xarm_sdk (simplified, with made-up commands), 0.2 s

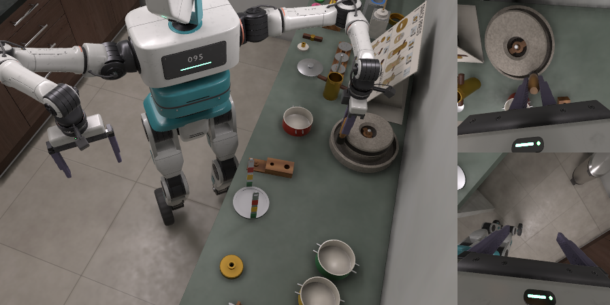R 346 -372 269, 0 0 -100, 0 -100 0, 128. L 406 432 141, 0 0 -100, 86 -50 0, 26. Base. Camera 1059 -252 1197, -54 21 -81, 37 93 0
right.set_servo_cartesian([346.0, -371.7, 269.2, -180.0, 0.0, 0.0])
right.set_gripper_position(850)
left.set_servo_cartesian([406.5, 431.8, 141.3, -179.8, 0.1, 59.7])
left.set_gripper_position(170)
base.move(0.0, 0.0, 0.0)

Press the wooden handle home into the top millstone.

right.set_servo_cartesian([346.1, -371.6, 269.1, -180.0, 0.0, 0.0])
left.set_servo_cartesian([406.4, 431.9, 128.9, -179.9, 0.0, 59.8])
left.set_gripper_position(1)
